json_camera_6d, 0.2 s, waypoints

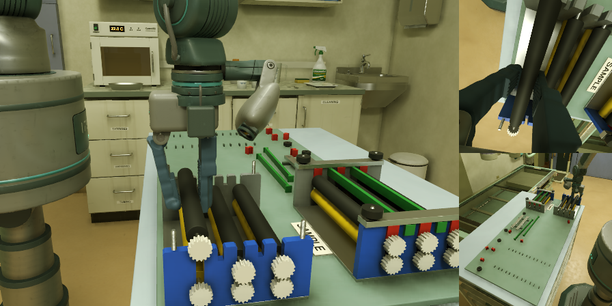R -42 65 489, -1 96 28, 98 -4 18, 24. Base. Camera 296, 1 -96 -28
{"arm": {"position": [-0.042, 0.065, 0.489], "rotation": [-0.185, -0.277, 0.943, 0.983, -0.042, 0.181], "gripper": 0.024}, "base": [0.000, 0.000, 0.000]}

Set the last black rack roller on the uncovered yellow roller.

{"arm": {"position": [-0.041, 0.092, 0.497], "rotation": [-0.195, -0.274, 0.942, 0.981, -0.045, 0.190], "gripper": 0.000}, "base": [0.001, -0.001, 0.000]}
